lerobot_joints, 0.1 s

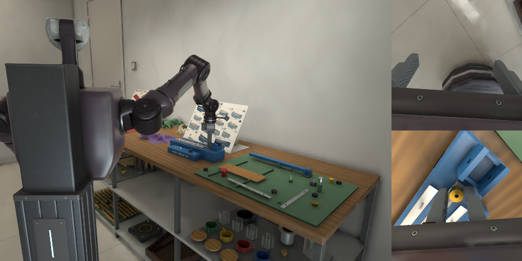R joints -46 145 3 73 -41 48 -144, 547 -494 843, 0 0 -100, -100 7 0, 26. L joints 23 -5 7 78 -37 -103 32, 554 185 648, 0 0 -100, 0 -100 0, 110. Torso joints 578. Base. Camera -784 -336 1237, 97 -6 -23, -6 -100 2
{"right_j1.pos": -46.5, "right_j2.pos": 144.5, "right_j3.pos": 3.3, "right_j4.pos": 72.8, "right_j5.pos": -40.8, "right_j6.pos": 47.8, "right_j7.pos": -143.9, "right_grip.pos": 23, "left_j1.pos": 23.2, "left_j2.pos": -5.3, "left_j3.pos": 6.8, "left_j4.pos": 77.6, "left_j5.pos": -37.2, "left_j6.pos": -102.6, "left_j7.pos": 32.3, "left_grip.pos": 100, "t1.pos": 578.4, "forward.pos": 0.0, "left.pos": 0.0, "turn_left.pos": 0.0}

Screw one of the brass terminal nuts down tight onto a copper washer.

{"right_j1.pos": -46.7, "right_j2.pos": 144.9, "right_j3.pos": 3.2, "right_j4.pos": 72.7, "right_j5.pos": -41.0, "right_j6.pos": 47.9, "right_j7.pos": -143.9, "right_grip.pos": 0, "left_j1.pos": 23.2, "left_j2.pos": -5.3, "left_j3.pos": 6.9, "left_j4.pos": 77.6, "left_j5.pos": -37.2, "left_j6.pos": -102.6, "left_j7.pos": 32.3, "left_grip.pos": 100, "t1.pos": 578.4, "forward.pos": 0.0, "left.pos": -0.2, "turn_left.pos": 0.0}
